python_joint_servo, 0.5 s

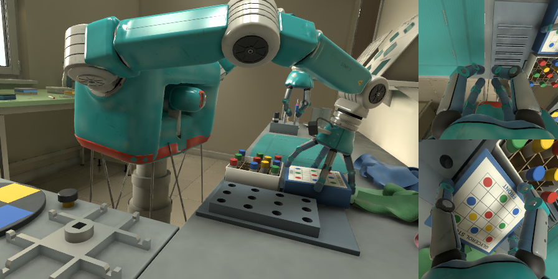R joints 110 15 -110 53 137 -83 -50, 494 -19 55, -28 -4 -96, -13 99 0, 126, tips 0 -76 122, 68 0 123, 0 69 125, -82 0 119. L joints 135 63 -117 116 -53 68 24, 395 193 177, -2 -1 -100, 81 -59 -1, 21, tips 0 17 123, 17 0 123, 0 -17 123, -17 0 123. Torso joints 339. Base. Camera 508 -655 250, -42 88 -22, 89 44 8
right.servo_j([1.919, 0.264, -1.912, 0.930, 2.388, -1.451, -0.872])
right.gripper.move(0.126)
right.move_thumb(0.000, -0.076, 0.122)
right.move_index(0.068, 0.000, 0.123)
right.move_middle(0.000, 0.069, 0.125)
right.move_ring(-0.082, 0.000, 0.119)
left.servo_j([2.359, 1.092, -2.041, 2.016, -0.930, 1.179, 0.423])
left.gripper.move(0.021)
left.move_thumb(0.000, 0.017, 0.123)
left.move_index(0.017, 0.000, 0.123)
left.move_middle(0.000, -0.017, 0.123)
left.move_ring(-0.017, 0.000, 0.123)
torso.move(0.339)
base.move(0.000, 0.000, 0.000)

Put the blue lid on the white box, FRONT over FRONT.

right.servo_j([2.029, 0.312, -1.869, 0.927, 2.434, -1.569, -0.863])
right.gripper.move(0.117)
right.move_thumb(0.000, -0.072, 0.124)
right.move_middle(0.000, 0.060, 0.127)
left.servo_j([2.358, 1.091, -2.042, 2.018, -0.931, 1.176, 0.424])
left.move_index(0.018, 0.000, 0.123)
torso.move(0.340)
